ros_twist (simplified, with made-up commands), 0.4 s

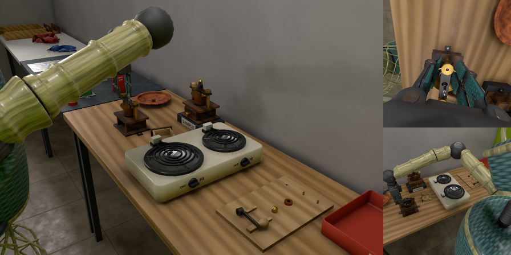R 687 267 158, 1 1 -100, 97 -26 1, 34. Base. Camera 22 -1004 667, 57 69 -44, 77 -64 -1

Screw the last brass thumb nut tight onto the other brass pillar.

twist: {linear: {x: 0.000, y: -0.001, z: 0.000}, angular: {x: -0.02, y: 0.00, z: 1.97}}
gripper: {position: 0.034}
cmd_vel: {linear: {x: 0.000, y: 0.000}, angular: {z: 0.000}}
